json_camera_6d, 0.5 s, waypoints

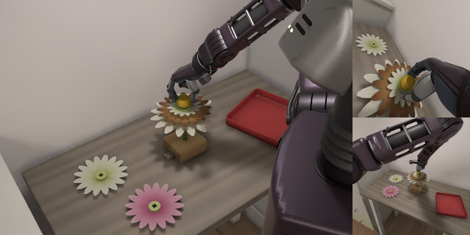R 21 -46 1059, 4 77 63, -88 -28 39, 40, tips 13 13 105, 20 66 106, 5 66 106, -8 34 54, -18 33 47. Base. Camera 819, -4 -77 -64
{"arm": {"position": [0.021, -0.046, 1.059], "rotation": [-0.477, 0.573, -0.666, -0.878, -0.276, 0.392], "gripper": 0.040, "thumb": [0.013, 0.013, 0.105], "index": [0.020, 0.066, 0.106], "middle": [0.005, 0.066, 0.106], "ring": [-0.008, 0.034, 0.054], "little": [-0.018, 0.033, 0.047]}, "base": [0.000, 0.000, 0.000]}

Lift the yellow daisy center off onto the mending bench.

{"arm": {"position": [0.019, -0.046, 1.060], "rotation": [-0.906, 0.299, -0.300, -0.422, -0.572, 0.703], "gripper": 0.040, "thumb": [0.013, 0.013, 0.105], "index": [0.020, 0.066, 0.106], "middle": [0.005, 0.066, 0.106], "ring": [-0.008, 0.034, 0.056], "little": [-0.017, 0.033, 0.048]}, "base": [0.000, 0.000, 0.000]}
